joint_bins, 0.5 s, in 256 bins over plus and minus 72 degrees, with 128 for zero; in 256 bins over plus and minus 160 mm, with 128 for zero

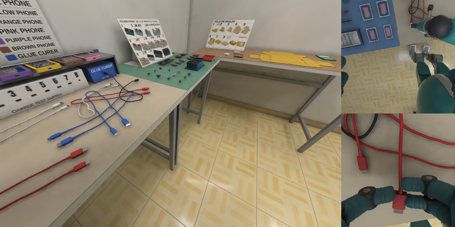R joints 90 -10 -75 48 78 -82 161, 397 205 40, -1 0 -100, 6 -100 0, 7, tips 0 -12 129, 12 11 129, -12 14 130. L joints -3 145 30 86 -36 101 -69, 346 331 490, 0 0 -100, 0 -100 0, 126, tips 0 75 145, 12 -74 147, -12 -74 147. Torso joints 486. Base. Head -46 39. Camera 168 -61 254, 54 -56 -63, -72 -70 0

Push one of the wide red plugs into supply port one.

131 129 126 129 132 129 129 0 128 125 130 128 130 130 128 130 130 128 128 128 128 128 128 128 255 128 128 128 128 128 128 128 128 128 128 128 128 128 128 128
